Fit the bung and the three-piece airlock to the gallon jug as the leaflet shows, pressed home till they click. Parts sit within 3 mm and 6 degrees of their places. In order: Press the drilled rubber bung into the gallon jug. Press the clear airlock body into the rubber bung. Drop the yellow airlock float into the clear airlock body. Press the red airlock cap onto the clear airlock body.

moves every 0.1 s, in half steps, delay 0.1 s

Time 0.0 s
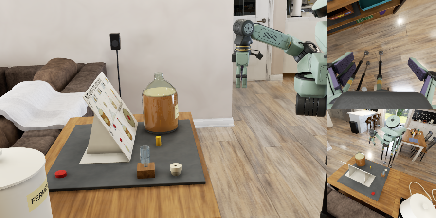C518 R583607651500600500527500596120e662582676

hold
R500494500
R500482500e500482500
R500464500e500464500
R500450500e498452500
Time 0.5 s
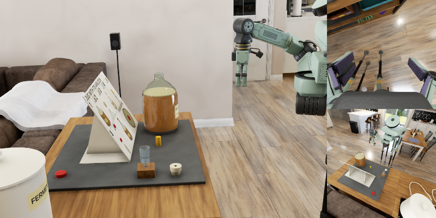C518 R583604651500600500527500596120e662580675

R500448500e498452500
R500450500e498452500
R500454500e500454500
R500462500e502458500
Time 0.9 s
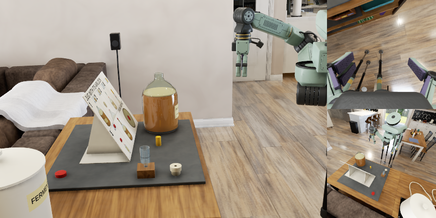C518 R583593651500600500527500596120e662570675

R500480500e504472500
R500494500
hold
hold
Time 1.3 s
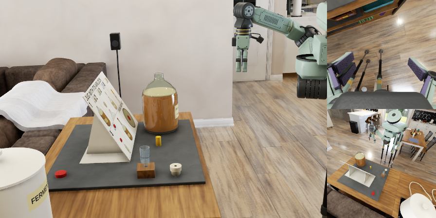C518 R583590651500600500527500596120e662564675

hold
hold
B501502499
B505507496
B511514492
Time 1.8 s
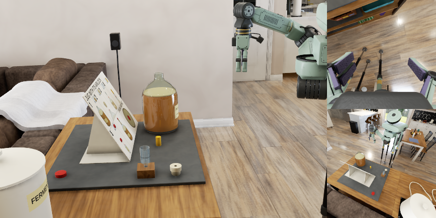C518 R583590651500600500528500596120e662564675

B517521487
B522526484
B526532481
B530536478
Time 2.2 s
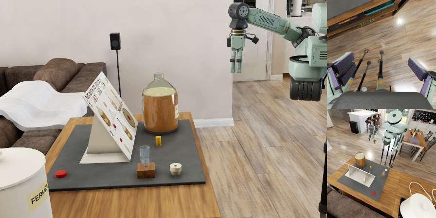C518 R575590648500600500532500595120e655564668

B532539476
B533540475
B534541475
B534540475
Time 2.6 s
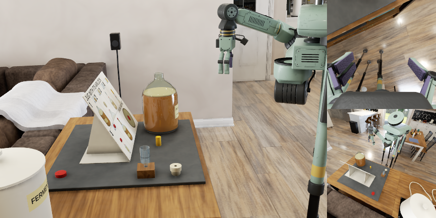C518 R563590644500600500538500593120e646564661

B532539477
B529535479
B526531481
B521526484
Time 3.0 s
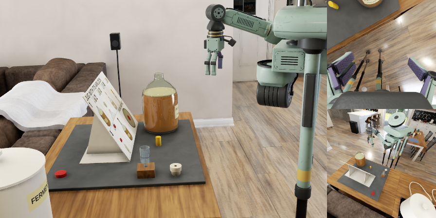C518 R550589641500600500545500590120e632564651

B516520487
B511514491
B505507496
hold
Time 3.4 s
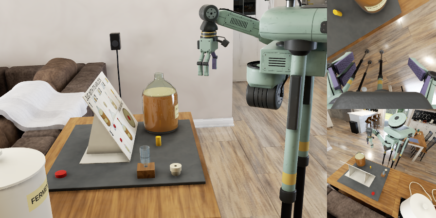C518 R545590640500600500547500588120e628564648

hold
hold
hold
hold
hold
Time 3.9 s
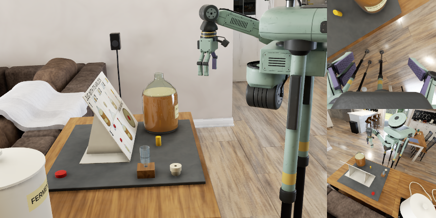C518 R545590640500600500547500588120e628564648

R494506483500500500460e503482490
R485514466500500500460e499476490
R477522445500500500460e488482499
R469530428500500502460e477486506
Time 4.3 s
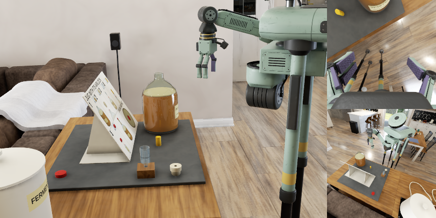C518 R543591635500600500547500588114e628561646

R464536416500500502460e467478507
R461538410500500502462e452486517
R460538405e428502533
R460540405e414506535
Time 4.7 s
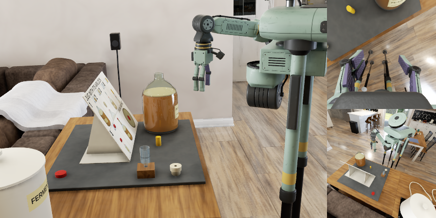C518 R536599618499600501547500588079e620557648

R460540405500500502500e402506534
R460540403e390506529
R460540405e379514526
R459538407500498502500e369516519
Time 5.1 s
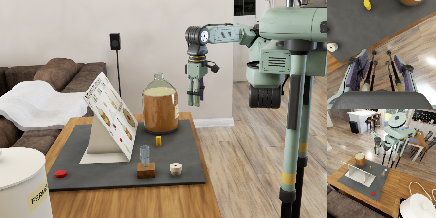C518 R527609595499600502547499588064e593558655

R460538405e362516508
R460538403500500504500e356520495
R460538403e353526483
R460534405e361518468
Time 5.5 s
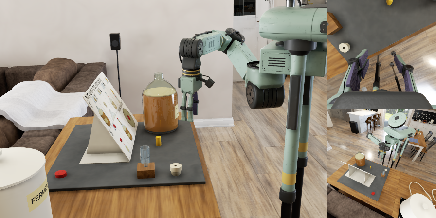C518 R520616578498600502547499588064e570561655

R458530403e364518454
R458528403500498504500e369520440
R458530403
R458532405e393514427
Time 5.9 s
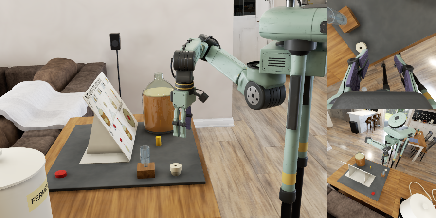C518 R512622557497600502546499589064e542564645

R464538418e406534434
R471544435500500502500e427536446
R480544460
R490534483
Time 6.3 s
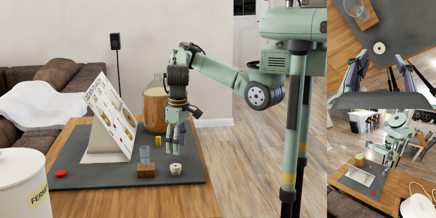C518 R505631541496600503546499589064e522569630

R496520496
hold
hold
hold
R497516506
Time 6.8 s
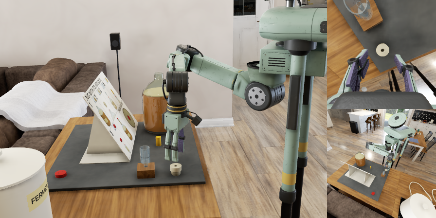C518 R505634540496600503546500589064e520571628

R495534510
R495548508
R498550504
R498540502500500502500
